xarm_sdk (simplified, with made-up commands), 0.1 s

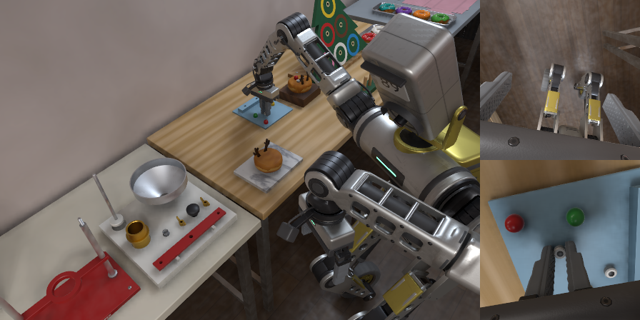R 150 -661 22, 1 0 -100, 44 -90 1, 14. L 374 153 282, 0 0 -100, 0 -100 0, 110. Base. Camera 610 500 909, -20 -71 -67, -93 35 -9
right.set_servo_cartesian([150.4, -661.2, 22.1, 179.7, -0.3, 25.9])
right.set_gripper_position(112)
left.set_servo_cartesian([373.6, 153.0, 282.0, 180.0, -0.1, 0.0])
left.set_gripper_position(850)
base.move(0.0, 0.0, 0.0)

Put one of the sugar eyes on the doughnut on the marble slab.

right.set_servo_cartesian([150.6, -660.3, 34.1, 179.7, -0.3, 25.9])
right.set_gripper_position(96)
left.set_servo_cartesian([373.7, 153.0, 281.7, 180.0, 0.0, 0.0])
